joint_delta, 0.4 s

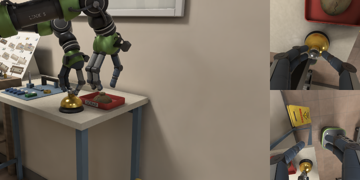R joints 27 -3 110 21 -77 146, 456 -372 1036, -7 0 -100, -99 -14 7, 50, tips 0 -34 145, 12 33 146, -12 33 147. L joints -36 20 69 24 -66 131, 496 -118 962, -3 12 -99, 19 -97 -12, 32, tips 0 25 146, 12 -24 146, -12 -24 147. Torso joints 836. Base. Camera 12 -927 1196, 70 68 -24, 70 -71 4

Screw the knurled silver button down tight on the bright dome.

R500500500500500500501t500500500i500500500m500500500 L481479529367582782499t500500500i500500500m500500500 B500500500
